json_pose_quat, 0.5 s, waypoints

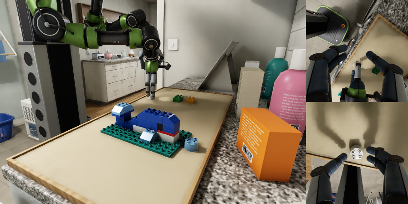R 407 97 46, 1 -4 -100, 38 -93 4, 43, tips 0 -31 145, 12 29 147, -12 30 146. L 339 219 144, 0 0 -100, 91 42 0, 43, tips 0 30 145, 12 -29 146, -12 -30 147. Base. Camera 788 -609 251, -45 84 -30, 88 47 0
{"right": {"position": [0.407, 0.097, 0.046], "rotation": [0.021, 0.981, 0.191, 0.003], "gripper": 0.043, "thumb": [0.000, -0.031, 0.145], "index": [0.012, 0.029, 0.147], "middle": [-0.012, 0.030, 0.146]}, "left": {"position": [0.339, 0.219, 0.144], "rotation": [0.000, -0.537, -0.843, -0.001], "gripper": 0.043, "thumb": [0.000, 0.030, 0.145], "index": [0.012, -0.029, 0.146], "middle": [-0.012, -0.030, 0.147]}, "base": [0.000, 0.000, 0.000]}

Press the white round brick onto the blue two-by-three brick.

{"right": {"position": [0.407, 0.097, 0.037], "rotation": [0.021, 0.981, 0.191, 0.004], "gripper": 0.009, "thumb": [0.000, -0.010, 0.141], "index": [0.012, 0.011, 0.144], "middle": [-0.012, 0.011, 0.143]}, "left": {"position": [0.339, 0.220, 0.144], "thumb": [0.000, 0.029, 0.145], "index": [0.012, -0.030, 0.146]}}
